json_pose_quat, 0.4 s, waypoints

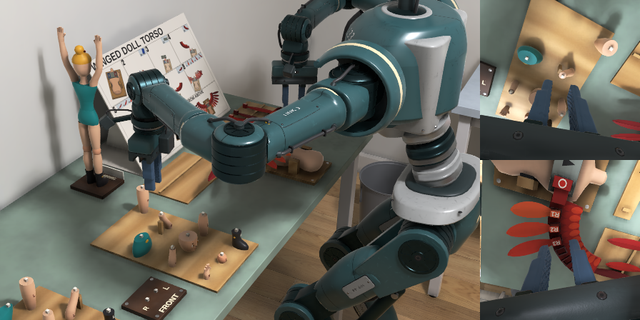R 316 -102 109, -2 2 -100, 88 48 -1, 26. L 396 399 139, 0 0 -100, 21 -98 0, 22. Base. Camera -351 1396 909, 41 -76 -50, -88 -48 1
{"right": {"position": [0.316, -0.102, 0.109], "rotation": [0.015, -0.509, -0.861, -0.005], "gripper": 0.026}, "left": {"position": [0.396, 0.399, 0.139], "rotation": [0.001, 0.994, 0.107, 0.001], "gripper": 0.022}, "base": [0.000, 0.000, 0.000]}

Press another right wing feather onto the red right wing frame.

{"right": {"position": [0.474, -0.134, 0.101], "rotation": [0.005, -0.663, -0.749, 0.000]}, "left": {"rotation": [0.002, 0.994, 0.107, 0.002]}}
